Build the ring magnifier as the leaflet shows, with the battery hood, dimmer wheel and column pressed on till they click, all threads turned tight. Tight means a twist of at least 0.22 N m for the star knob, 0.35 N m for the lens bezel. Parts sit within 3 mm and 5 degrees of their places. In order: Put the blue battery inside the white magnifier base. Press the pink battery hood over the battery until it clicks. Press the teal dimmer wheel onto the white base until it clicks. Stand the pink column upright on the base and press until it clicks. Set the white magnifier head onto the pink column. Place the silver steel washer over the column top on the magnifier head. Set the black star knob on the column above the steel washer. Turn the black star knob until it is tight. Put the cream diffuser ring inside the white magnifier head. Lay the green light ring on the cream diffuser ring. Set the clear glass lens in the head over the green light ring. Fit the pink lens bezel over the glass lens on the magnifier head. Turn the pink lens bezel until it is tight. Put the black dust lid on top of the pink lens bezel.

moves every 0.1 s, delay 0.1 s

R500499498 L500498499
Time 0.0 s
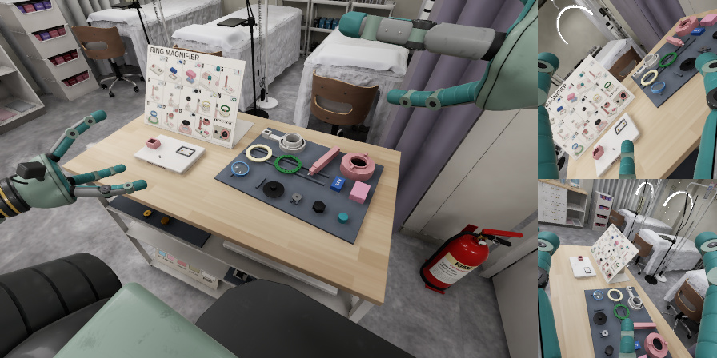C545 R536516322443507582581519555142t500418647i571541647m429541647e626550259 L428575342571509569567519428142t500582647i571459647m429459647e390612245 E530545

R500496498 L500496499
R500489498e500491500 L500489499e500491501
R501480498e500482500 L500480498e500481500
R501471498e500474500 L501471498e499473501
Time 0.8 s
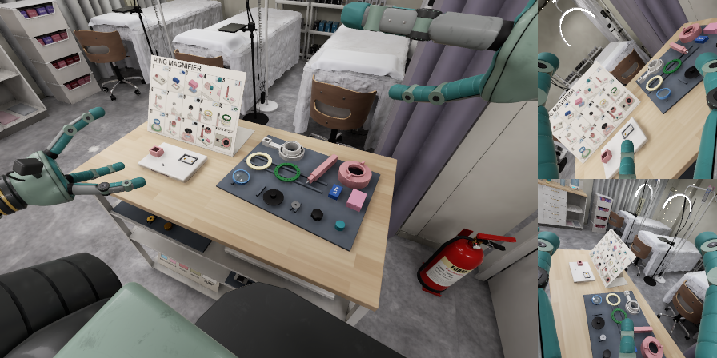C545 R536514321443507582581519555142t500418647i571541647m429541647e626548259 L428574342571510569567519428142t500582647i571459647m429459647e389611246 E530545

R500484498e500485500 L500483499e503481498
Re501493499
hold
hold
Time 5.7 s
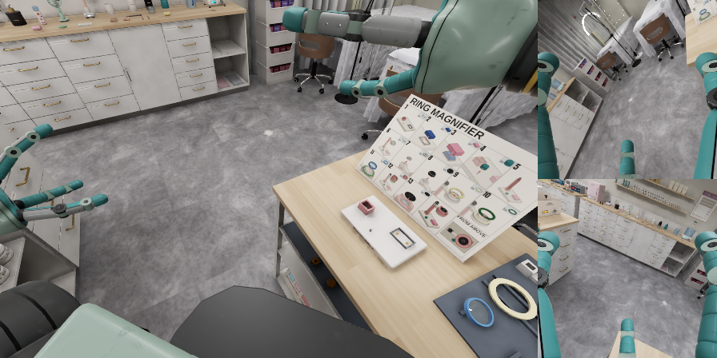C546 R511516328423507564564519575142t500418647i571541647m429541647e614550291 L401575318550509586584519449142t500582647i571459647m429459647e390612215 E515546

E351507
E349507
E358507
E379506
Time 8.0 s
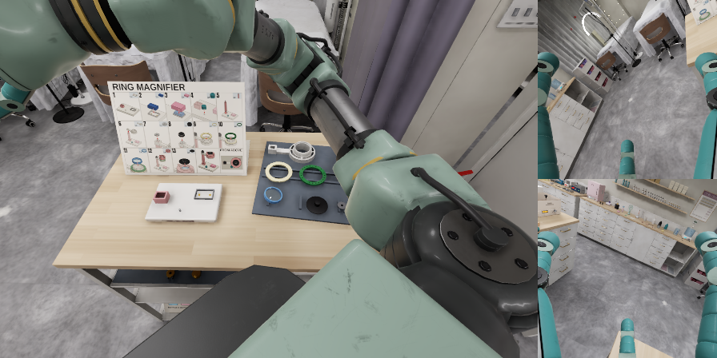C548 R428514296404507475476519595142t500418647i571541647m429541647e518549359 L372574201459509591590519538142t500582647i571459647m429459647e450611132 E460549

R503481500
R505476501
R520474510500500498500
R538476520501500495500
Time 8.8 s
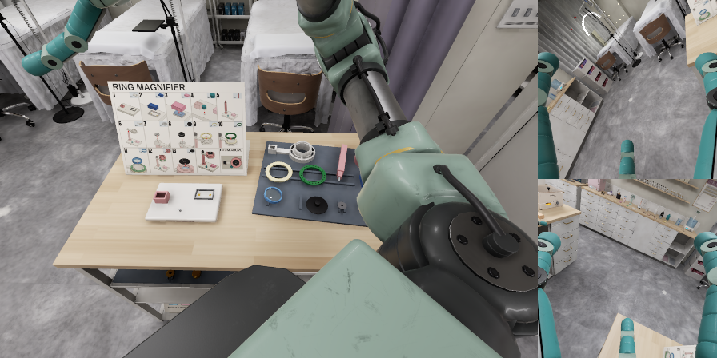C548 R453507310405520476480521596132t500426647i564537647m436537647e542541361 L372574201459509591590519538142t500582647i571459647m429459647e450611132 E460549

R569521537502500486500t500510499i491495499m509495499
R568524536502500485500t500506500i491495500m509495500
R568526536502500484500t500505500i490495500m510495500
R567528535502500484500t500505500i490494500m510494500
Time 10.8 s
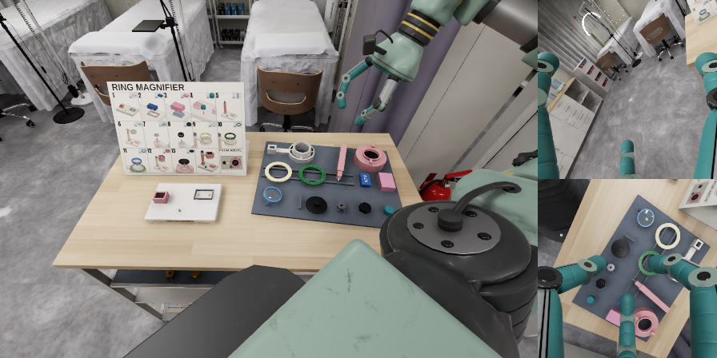C548 R552577365464593490506513599051t500466647i529517647m471517647e616538318 L372574201459509591590519538142t500582647i571459647m429459647e449611132 E460549

R544562523504502483500
R542564522504502484500
R539565521504502485500
R537567520504502486500
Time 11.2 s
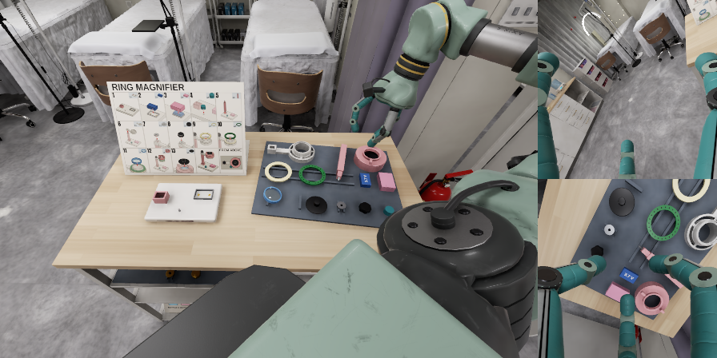C548 R567599373482598495510507599052t500466647i530517647m470517647e616538318 L372574201459509591590519538142t500582647i571459647m429459647e449611132 E460549

R533569518504502487500
R530569516504502489500
R524565512503501491500
R519557509502501492500
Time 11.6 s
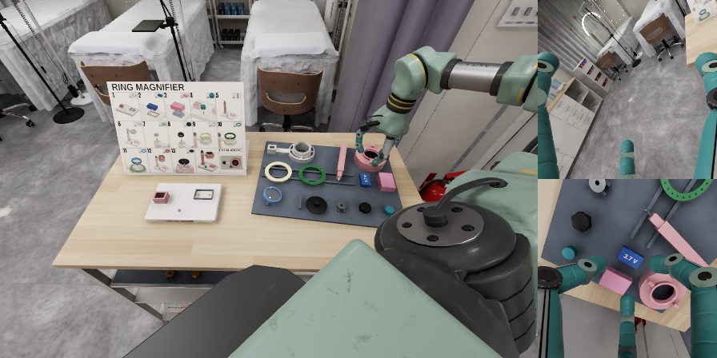C548 R578622379495600498512502599052t500466647i530517647m470517647e614541322 L372574201459510591590519538142t500582647i571459647m429459647e449611132 E460549

R512545505
R506533502502501497500
R502519500
R500508499501500499500
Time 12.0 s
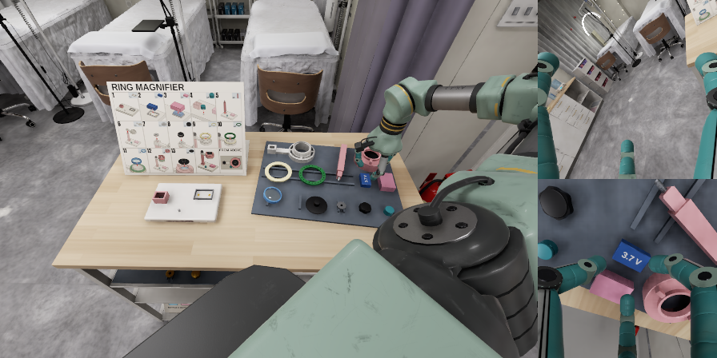C548 R581636381499600500513500599052t500466647i530517647m470517647e612545326 L372574201459510591590519538142t500582647i571459647m429459647e449611132 E460549

hold
hold
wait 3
R500497498
hold
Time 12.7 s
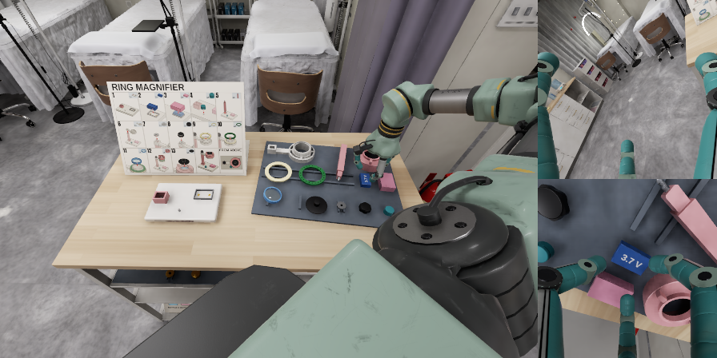C548 R581636381500600500513500599052t500466647i530517647m470517647e612545326 L372574201459510591590519538142t500582647i571459647m429459647e449611132 E460549

hold
hold
hold
R499512499
R499525499
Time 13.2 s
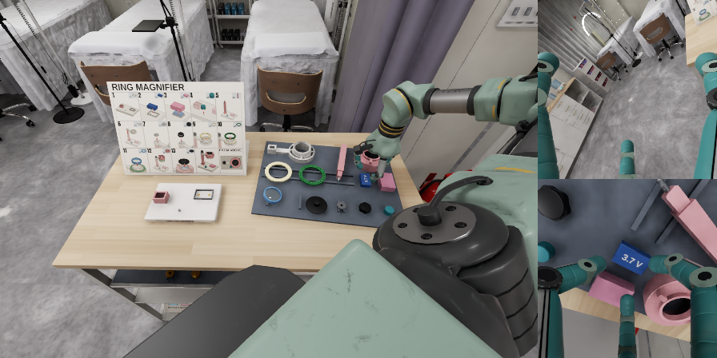C548 R581638381500600500513500599052t500466647i530517647m470517647e612545326 L372574201459509591590519538142t500582647i571459647m429459647e449611132 E460549

R499533499
R499530500
R500519499
R500509499
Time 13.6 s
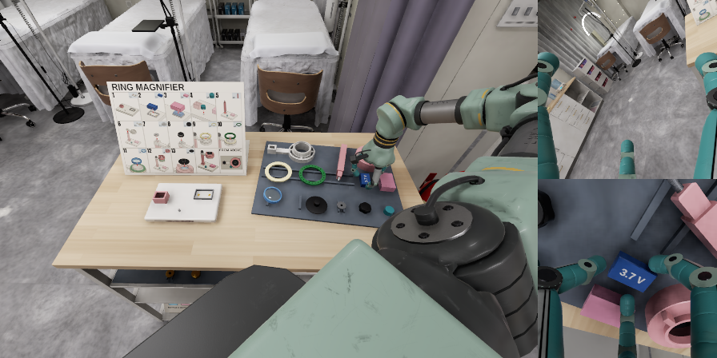C548 R581648381500600499513501599052t500466647i530517647m470517647e609550329 L372574201459510591590519538142t500582647i571459647m429459647e449611132 E460549

hold
Rt500504500i496498500m504498500
Rt500512500i489494500m510494500
Rt500512500m510494500
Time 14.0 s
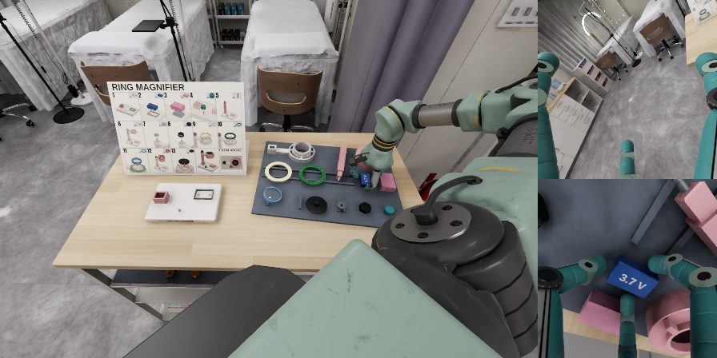C548 R581648381500600500513500599044t500471647i526515647m474515647e609550330 L372574201459509591590519538142t500582647i571459647m429459647e449611132 E460549

Rt500502499i497498499m503498499
Rt500505498i493496497m507496497
Ri492495497m508496497
Ri492496497m508496497
hold
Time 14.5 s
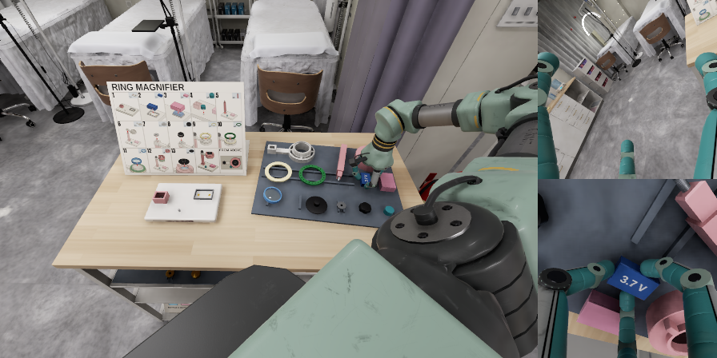C548 R581648381500600500513500599032t500477646i521512646m479512646e609550330 L372574201459510591590519538142t500582647i571459647m429459647e449611132 E460549

Rt500505498
hold
Ri492496497m508496497
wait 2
R500494499
R500489499
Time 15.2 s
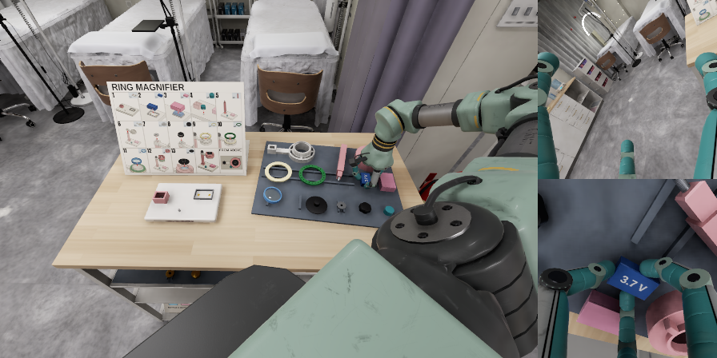C548 R581648381500600500513500599032t500477646i521512646m479512646e609550330 L372574201459510591590519538142t500582647i571459647m429459647e449611132 E460549

R500482499
R498475498501501500500
R488465495504504502500e511489487
R477457491507507504500
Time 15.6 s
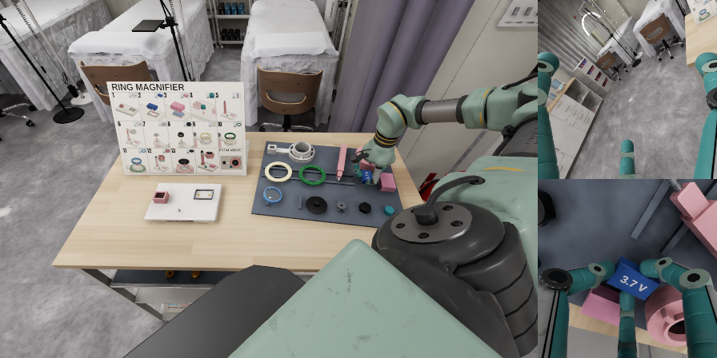C548 R581642381500600500514500599032t500477646i521512646m479512646e611547327 L372574201459510591590519538142t500582647i571459647m429459647e449611132 E460549

R467460488511510507500
R462469487514511510500
R459479487515511513500
R459485488515511516500
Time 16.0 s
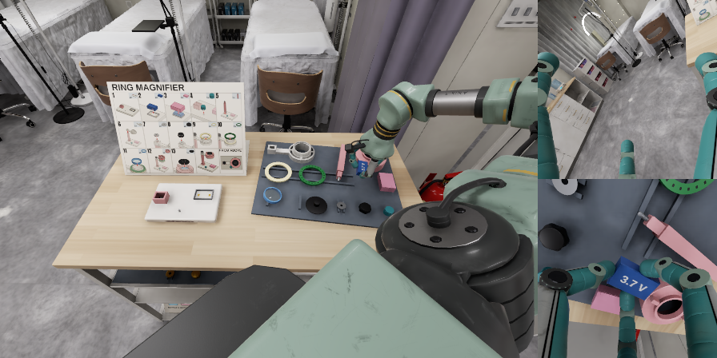C548 R568630378491598516527487595032t500477646i521512646m479512646e616542320 L372574201459509591590519538142t500582647i571459647m429459647e449611132 E460549

R460488489514511518500
R462490491513510519500
R462492491510510520500
R461493491508510520500
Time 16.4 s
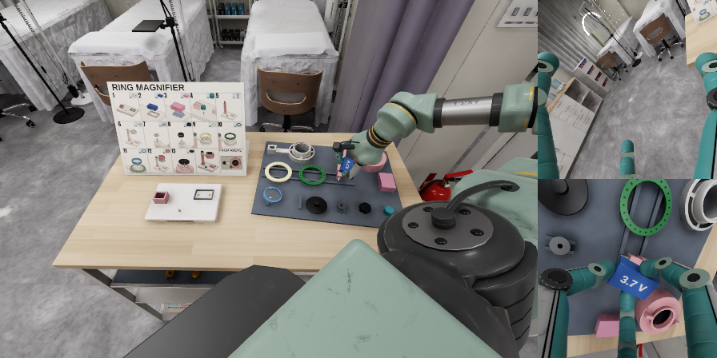C548 R556627376477592532540479589032t500477646i521512646m479512646e618541316 L372574201459509591590519538142t500582647i571459647m429459647e449611132 E460549

R458493491505511521500
R453493491501512522500
R444494492494514523500
R434494491487516522500
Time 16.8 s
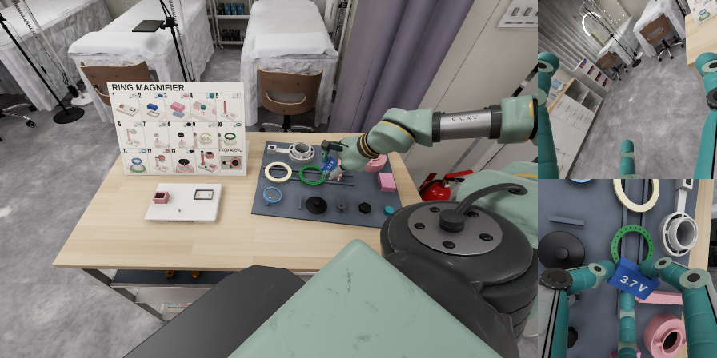C548 R541625373460582540555487582032t500477646i521512646m479512646e618545318 L372574201459509591590519538142t500582647i571459647m429459647e449611133 E460549

R426495492480517521500
R423497492476518519500
R422498493474518517500i491497497
R422500492474519515500
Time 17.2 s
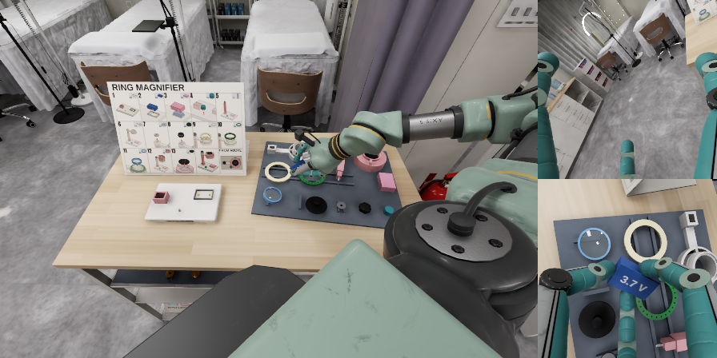C548 R516624371448579531570519569032t500477646i521512646m479512646e607553332 L372574201459510591590519538142t500582647i571459647m429459647e449611132 E460549

R422501493473519509500
R423503494472519502500e431515551
R427503495474518492500
R432504495476517484500
